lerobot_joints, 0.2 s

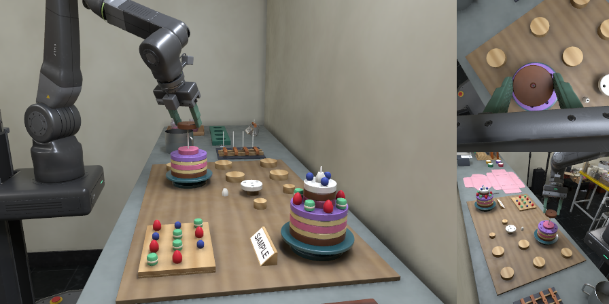R joints 30 23 89 34 70 81, 464 -157 191, 29 44 -85, 83 -55 0, 56. Torso joints 449. Base. Camera 423 -1140 357, 15 96 -25, 99 -16 0
{"j1.pos": 29.7, "j2.pos": 22.5, "j3.pos": 89.4, "j4.pos": 34.3, "j5.pos": 69.7, "j6.pos": 81.1, "grip.pos": 51, "t1.pos": 449.1, "forward.pos": 0.0, "left.pos": 0.0, "turn_left.pos": 0.0}

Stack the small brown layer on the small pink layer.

{"j1.pos": 29.8, "j2.pos": 23.9, "j3.pos": 90.7, "j4.pos": 34.9, "j5.pos": 67.5, "j6.pos": 79.4, "grip.pos": 43, "t1.pos": 449.1, "forward.pos": 0.1, "left.pos": 0.2, "turn_left.pos": 0.0}
